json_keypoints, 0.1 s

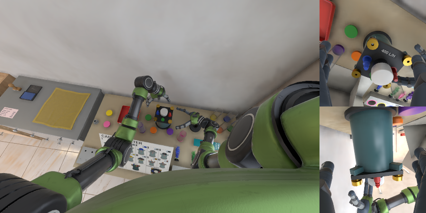R 408 -234 101, 33 92 -22, -94 34 0, 126, tips 0 -75 146, 12 74 147, -12 74 147. L 508 -111 217, 0 0 -100, -5 -100 0, 126, tips 0 75 146, 12 -74 147, -12 -74 147. Base. Head -14 63. Camera 94 -17 984, 44 -11 -89, -25 -97 0
{"right": {"points": [368.8, -343.9, 127.5, 477.0, -258.5, 100.7, 339.5, -209.2, 100.4], "thumb": [0.0, -74.9, 145.6], "index": [11.5, 73.7, 146.7], "middle": [-11.5, 73.7, 146.7]}, "left": {"points": [508.8, -111.2, 337.2, 504.4, -184.3, 217.3, 512.3, -38.4, 217.1], "thumb": [0.0, 75.2, 145.6], "index": [11.5, -74.1, 146.7], "middle": [-11.5, -74.0, 146.7]}, "base": [0.0, 0.0, 0.000], "head": [-0.250, 1.097]}

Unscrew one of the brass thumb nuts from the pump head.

{"right": {"points": [371.5, -335.4, 122.2, 479.8, -250.0, 95.4, 342.3, -200.7, 95.1], "thumb": [0.0, -74.8, 145.6], "index": [11.5, 73.6, 146.7], "middle": [-11.5, 73.6, 146.7]}, "left": {"points": [509.1, -111.1, 337.8, 505.0, -179.0, 217.9, 512.3, -43.5, 217.7], "thumb": [0.0, 65.2, 145.6], "index": [11.5, -64.1, 146.7], "middle": [-11.5, -64.0, 146.7]}, "base": [-0.2, 0.0, 0.000], "head": [-0.249, 1.097]}
